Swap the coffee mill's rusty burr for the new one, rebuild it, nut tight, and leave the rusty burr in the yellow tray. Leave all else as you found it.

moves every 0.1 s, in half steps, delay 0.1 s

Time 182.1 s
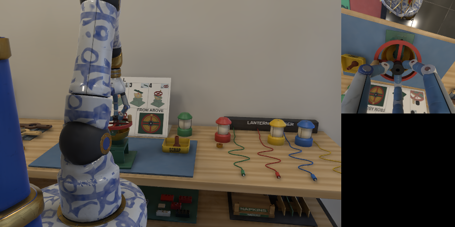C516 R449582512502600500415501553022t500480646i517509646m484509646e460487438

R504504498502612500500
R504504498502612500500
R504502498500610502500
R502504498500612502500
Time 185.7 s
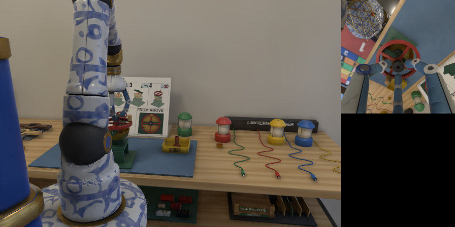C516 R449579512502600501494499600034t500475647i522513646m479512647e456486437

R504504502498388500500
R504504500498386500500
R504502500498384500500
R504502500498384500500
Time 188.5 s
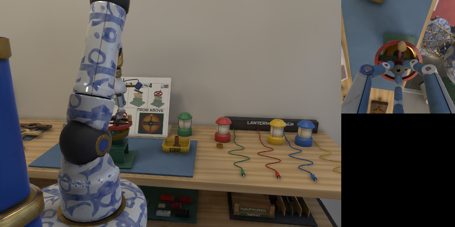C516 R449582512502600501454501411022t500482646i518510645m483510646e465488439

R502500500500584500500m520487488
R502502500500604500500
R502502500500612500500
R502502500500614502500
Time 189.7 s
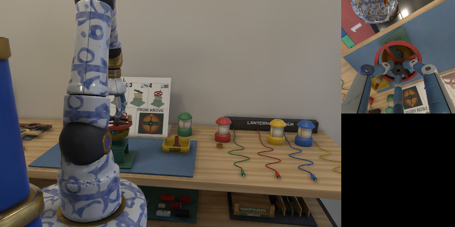C516 R449582512502600500469500595022t500481646i518510645m483510646e456487438

R504502502502614500500
R504502502502614500500
R504502502502616500500
R506502502502616500500
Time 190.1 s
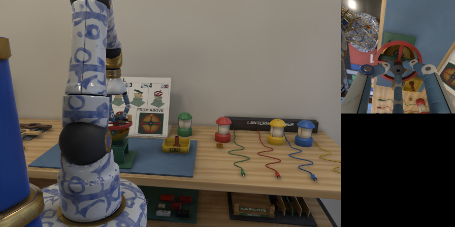C516 R449582512502600500553499585022t500481646i517510645m483510646e454486438

R506502502502614500500i479491489m520486487
R506502500502614500500
R506502500502616500500
R504502500500612500500
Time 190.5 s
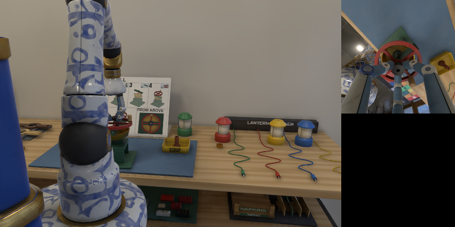C516 R449582512502600501599498514022t500481646i517510646m483509646e451486438

R504502500500594500500
R504502500502568500500
R504500500502538500500
hold
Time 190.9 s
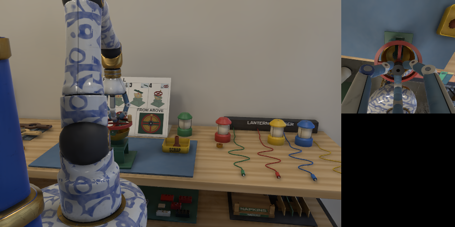C516 R449582512502600501584499446022t500481646i517510646m483509646e449486438

hold
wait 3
R506500500
Ri480491489m521488487
hold
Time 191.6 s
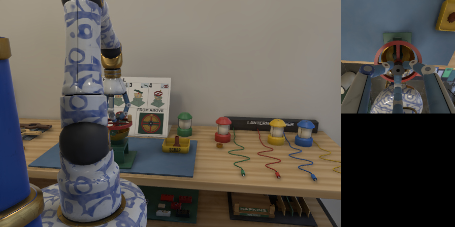C516 R449582512502600501581499441022t500481646i517510646m482509646e449486438

hold
R504498500t500509496i490495495m511494494
Rt500499500i500499500m500499500
R504496500i501500500m499500500
R504496500t500499500i501501500m499501500
R504494500t500499499i501501499m499501499
R504492500498496500500t500498499i502502499m498501499
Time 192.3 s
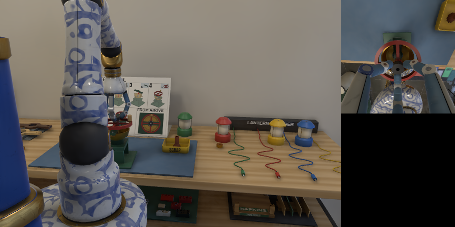C516 R449581512502600501581499441027t500479647i518511646m480510647e449486438

R504494500498474500500t500498500m498501500
R504498502500446500500i501501500
R502500502500416502500t500498500i501500501
R502502500498396502500i501500501m499501500
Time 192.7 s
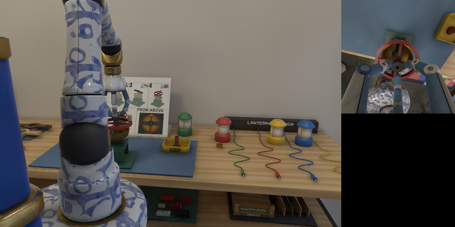C516 R449579512502600501595498468031t500476646i520512645m479511646e450486437

R504502500498388500500t500499500i501500501
R504502500498384500500
R502504500498386500500i501500500m500501500
R502504502498388500500
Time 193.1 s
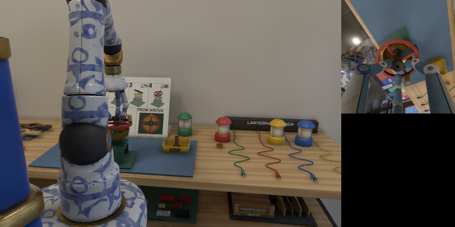C516 R449579512502600500586498550034t500475646i521512646m478512646e452486437

R504502500498386500500
R504502500498384502500
R504502500498384502500
R504504502500386500500
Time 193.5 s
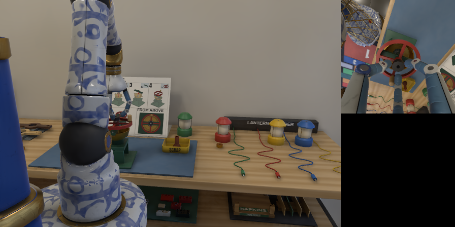C516 R449579512502600500517500599034t500475646i522512646m478513646e455486437

R504504500500386500500
R502502500498386500500
R504502500498384500500
R504502500498386500500
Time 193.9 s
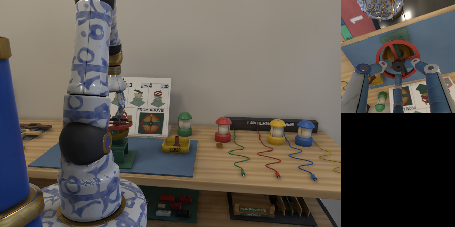C516 R449579512502600500435501576034t500475646i522512646m478513646e457486437

R504502500498384500500
R504502502500386500500
R502504502500386500500
R502504500498386500500
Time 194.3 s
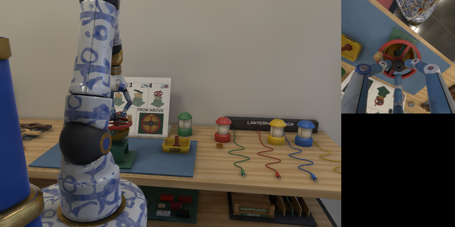C516 R449579512502600501400502498034t500475646i522512646m478513646e460486437

R504502500498386500500
R504502500500388500500
R504506500500410500500
R502510500500432500500
